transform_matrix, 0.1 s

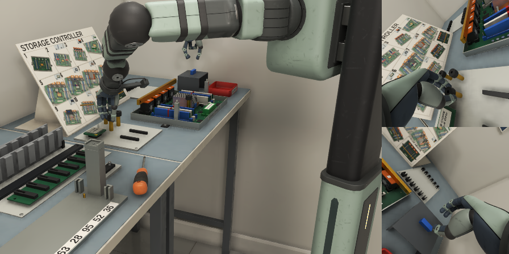R 673 -247 137, 1 -1 -100, 94 35 1, 28, tips 13 19 104, 20 60 106, 5 59 105, -8 34 55. L 539 286 45, 2 -1 -100, -94 34 -3, 14, tips 13 -25 105, 18 -53 106, 3 -52 105, -11 -46 102. Base. Camera -434 1052 481, 61 -71 -36, -75 -66 2
right matrix: -0.348 0.937 0.009 0.673 0.937 0.348 -0.009 -0.247 -0.012 0.006 -1.000 0.137; gripper: 0.028; thumb: 0.013 0.019 0.104; index: 0.020 0.060 0.106; middle: 0.005 0.059 0.105; ring: -0.008 0.034 0.055
left matrix: -0.342 -0.939 0.024 0.539 -0.940 0.342 -0.010 0.286 0.002 -0.026 -1.000 0.045; gripper: 0.014; thumb: 0.013 -0.025 0.105; index: 0.018 -0.053 0.106; middle: 0.003 -0.052 0.105; ring: -0.011 -0.046 0.102
base: 0.000 0.000 0.000

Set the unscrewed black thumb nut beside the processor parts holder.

right matrix: -0.348 0.937 0.010 0.673 0.937 0.348 -0.009 -0.247 -0.012 0.006 -1.000 0.137; gripper: 0.029; middle: 0.005 0.060 0.105; ring: -0.008 0.034 0.056
left matrix: -0.342 -0.939 0.023 0.539 -0.940 0.342 -0.010 0.286 0.002 -0.025 -1.000 0.045; gripper: 0.015; thumb: 0.014 -0.025 0.105; index: 0.017 -0.054 0.106
